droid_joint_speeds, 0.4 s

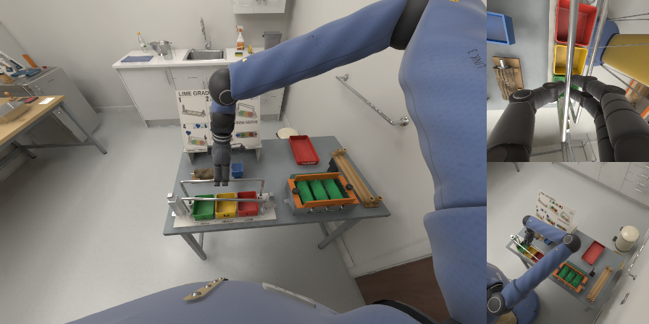R joints 109 10 -108 118 -60 21 4, 514 137 210, -22 9 -97, -95 -26 19, 6, tips 0 -15 176, 15 14 177, -15 13 178. Torso joints 729. Base. Head 6 48. Camera 136 5 743, 67 7 -74, 10 -100 0

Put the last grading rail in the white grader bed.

[-0.03, 0.00, -0.02, 0.01, 0.01, -0.04, 0.00, 1.00, 0.000, 0.000, 0.000, 0.000, 0.000, 0.000, 0.000, 0.000, 0.000, 0.000, 0.000, 0.000, 0.000, 0.00, 0.00]
